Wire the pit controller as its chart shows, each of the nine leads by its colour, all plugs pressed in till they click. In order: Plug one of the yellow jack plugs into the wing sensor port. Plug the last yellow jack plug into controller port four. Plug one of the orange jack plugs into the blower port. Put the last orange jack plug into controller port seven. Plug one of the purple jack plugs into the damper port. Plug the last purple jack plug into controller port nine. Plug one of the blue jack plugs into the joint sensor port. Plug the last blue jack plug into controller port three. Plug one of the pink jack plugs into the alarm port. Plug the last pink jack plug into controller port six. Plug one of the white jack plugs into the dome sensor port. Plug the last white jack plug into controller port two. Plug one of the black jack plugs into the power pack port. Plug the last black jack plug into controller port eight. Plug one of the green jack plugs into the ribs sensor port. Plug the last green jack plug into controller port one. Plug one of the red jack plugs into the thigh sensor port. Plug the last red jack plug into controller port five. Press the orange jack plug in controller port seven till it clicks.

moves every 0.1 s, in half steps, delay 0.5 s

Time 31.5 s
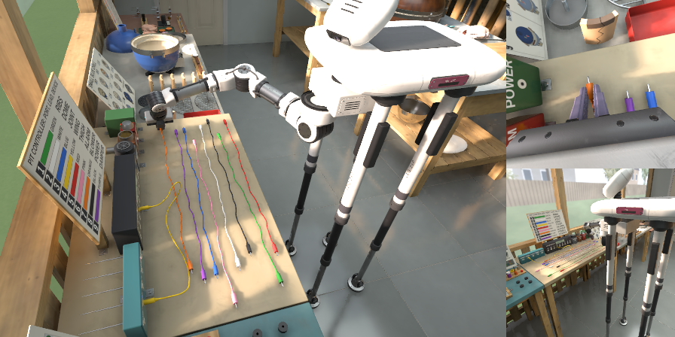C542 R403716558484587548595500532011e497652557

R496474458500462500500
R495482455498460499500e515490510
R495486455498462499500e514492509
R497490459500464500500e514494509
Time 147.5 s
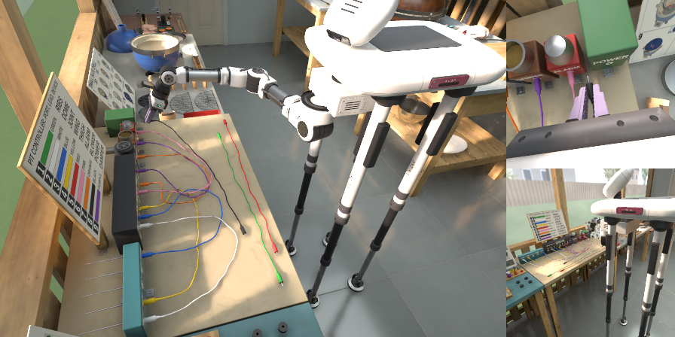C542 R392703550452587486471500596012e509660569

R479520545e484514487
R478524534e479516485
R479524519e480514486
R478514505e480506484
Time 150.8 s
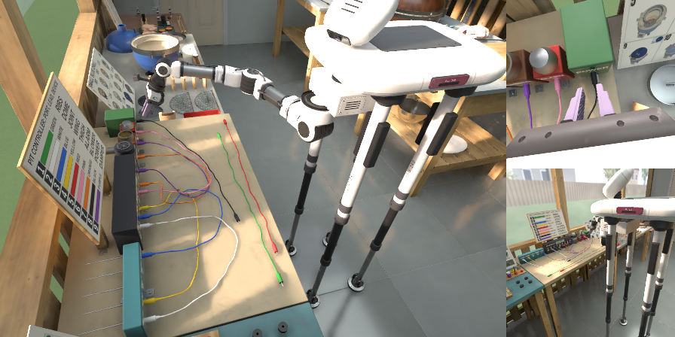C542 R389699558454588485468500595023e506659566

R574500403497464500500e527508514
R575500404498464499500
R575500404500462500500
R575500404500462500500e509508505
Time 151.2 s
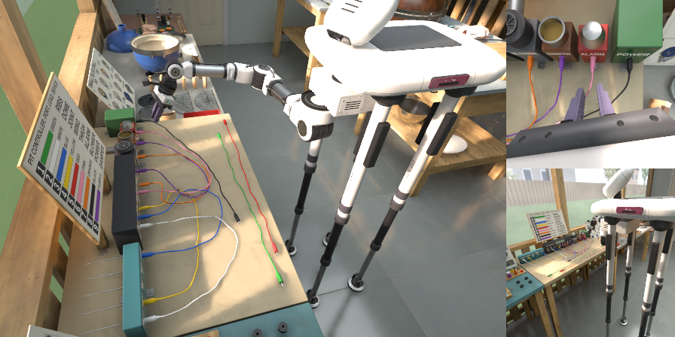C542 R404697541459588475447499585023e516658573

R575500404498464499500e500506500
R575500404498464499500e494508498
R575500404498464499500e491510495
R574500406498464499500e485502493
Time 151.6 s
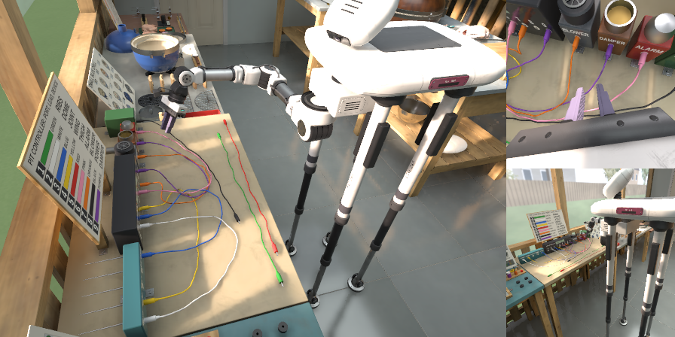C542 R417697523465587466430500571023e522659576

R576502407498464499500e481510492
R574496408499464502500
R577500408500464500500
R574502408498464499500e461500479
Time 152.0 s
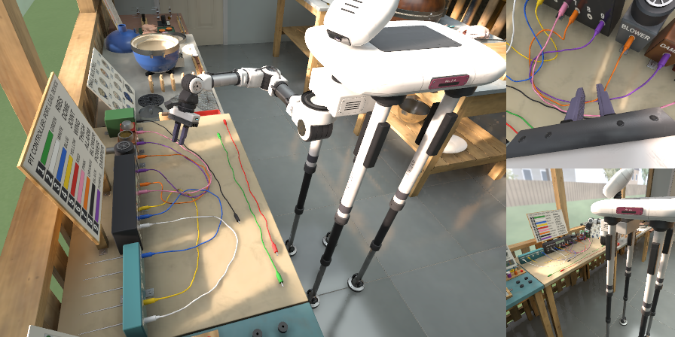C542 R435697501476587458412500548023e523661576

R574500408498464499500e457492473
R575500411498466499500e454494471
R576502410498466499500e448502466
R573506410498466499500e443500459
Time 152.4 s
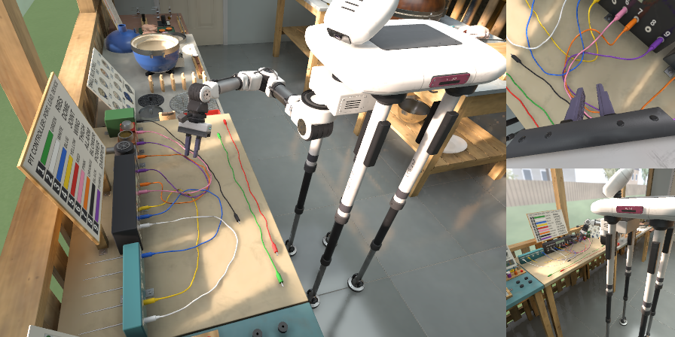C542 R451697482487587453403499525023e519663575

R573514413500464500500
R571522416500466500500
R566534422498470499500e442514445
R558542431498472499500
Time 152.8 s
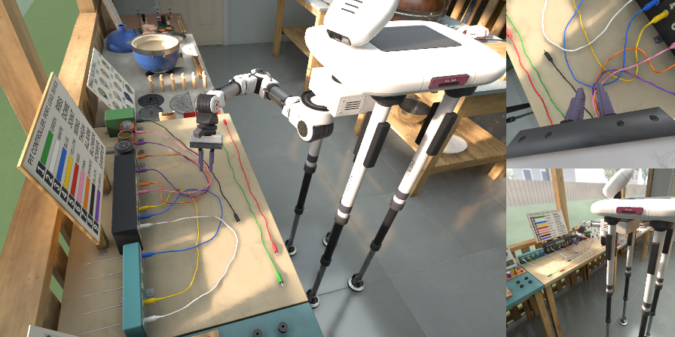C542 R467697463500587451400500499023e510662569

R546542447497478500500
R533534462499486502500
R516518480500492500500
R505506494
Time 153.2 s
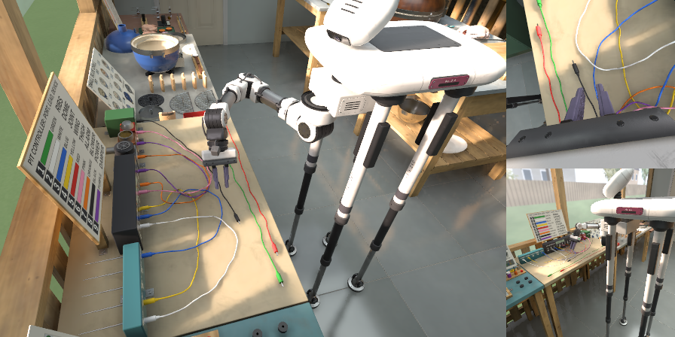C542 R482700445512587452403500474023e498663559

hold
hold
R505518497500504500500
R508536493500506500500e500506500
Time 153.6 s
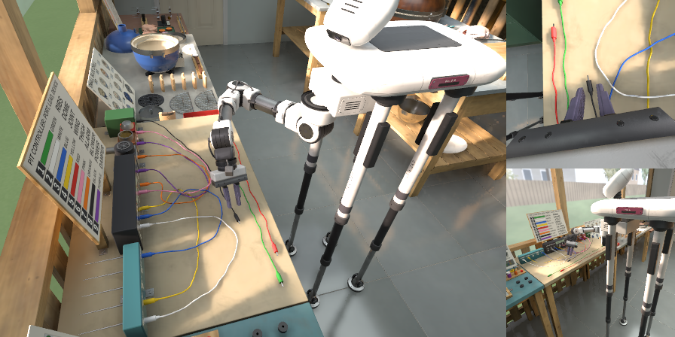C542 R492708433520587454409500460023e490667549

R508540493500506500500
R504534498
R501530498
R500528500
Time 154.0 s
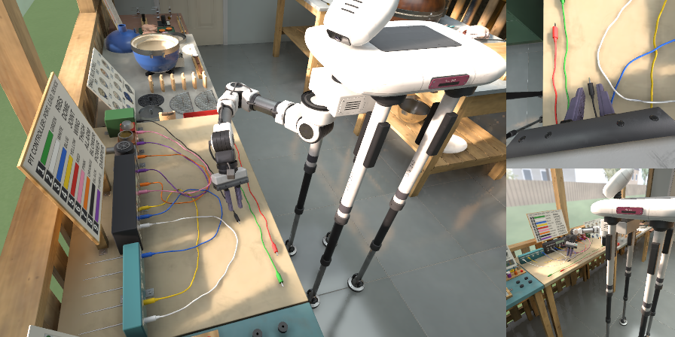C542 R493709432521587455409500458023e489667548

R500518500
hold
hold
R500500500500500500477
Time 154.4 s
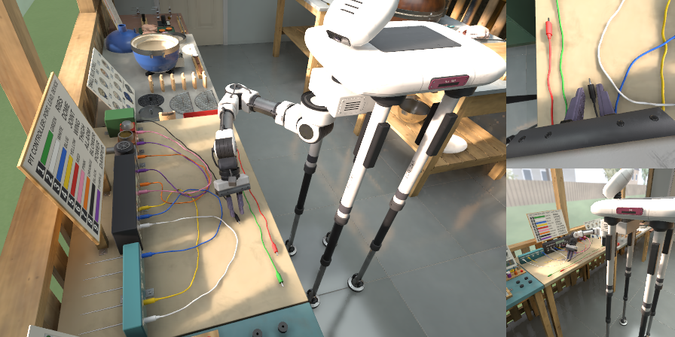C542 R494716431519587454408500461023e489669548

hold
hold
hold
hold
hold
